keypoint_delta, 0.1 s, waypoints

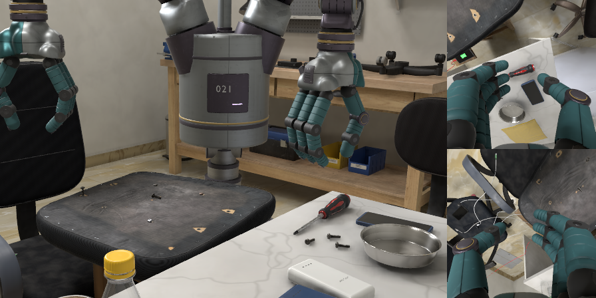R -453 258 1293, 0 100 0, 100 0 8, 70, tips 0 -56 232, 37 42 234, 0 42 234, -37 42 234. L 254 312 1241, 0 100 2, 87 0 49, 73, tips 0 57 232, 37 -44 235, 0 -45 235, -37 -45 235. Camera 461, 0 25 97, 100 -1 0

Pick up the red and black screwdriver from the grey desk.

R500500500512500501489500499t500512500i500499500m500499500r500499500 L498522485498500463502499524t500488500i500501500m500501500r500501500
